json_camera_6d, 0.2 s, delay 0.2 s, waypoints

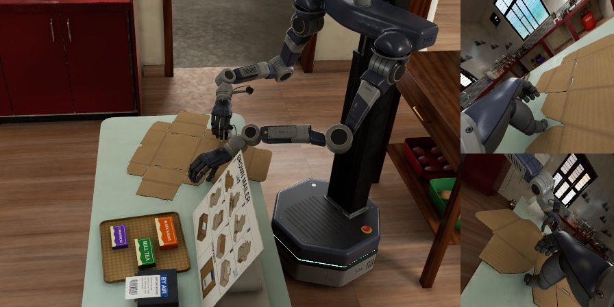R -21 -75 2222, -6 97 24, -4 23 -97, 58, tips 18 9 124, 21 82 126, 4 83 125, -12 83 122, -28 84 110. L -106 84 2009, -40 82 41, 81 11 57, 54, tips 13 -13 124, 21 -82 125, 4 -83 125, -12 -83 122, -28 -84 110. Base. Camera 2054, 4 -80 -60
{"right": {"position": [-0.021, -0.075, 2.222], "rotation": [0.998, 0.064, -0.026, -0.040, 0.233, -0.972], "gripper": 0.058, "thumb": [0.018, 0.009, 0.124], "index": [0.021, 0.082, 0.126], "middle": [0.004, 0.083, 0.125], "ring": [-0.012, 0.083, 0.122], "little": [-0.028, 0.084, 0.110]}, "left": {"position": [-0.106, 0.084, 2.009], "rotation": [-0.423, -0.560, 0.712, 0.813, 0.113, 0.571], "gripper": 0.054, "thumb": [0.013, -0.013, 0.124], "index": [0.021, -0.082, 0.125], "middle": [0.004, -0.083, 0.125], "ring": [-0.012, -0.083, 0.122], "little": [-0.028, -0.084, 0.110]}, "base": [0.000, 0.000, 0.000]}

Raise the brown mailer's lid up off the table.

{"right": {"position": [-0.026, -0.067, 2.217], "rotation": [0.997, 0.067, -0.022, -0.036, 0.227, -0.973], "gripper": 0.059, "thumb": [0.014, 0.010, 0.125], "index": [0.021, 0.082, 0.126], "middle": [0.004, 0.082, 0.125], "ring": [-0.012, 0.083, 0.122], "little": [-0.028, 0.084, 0.110]}, "left": {"position": [-0.090, 0.081, 2.019], "rotation": [-0.421, -0.564, 0.710, 0.812, 0.114, 0.572], "gripper": 0.060, "thumb": [0.016, -0.008, 0.124], "index": [0.021, -0.082, 0.126], "middle": [0.004, -0.083, 0.125], "ring": [-0.012, -0.083, 0.122], "little": [-0.028, -0.084, 0.110]}, "base": [0.000, 0.000, 0.000]}
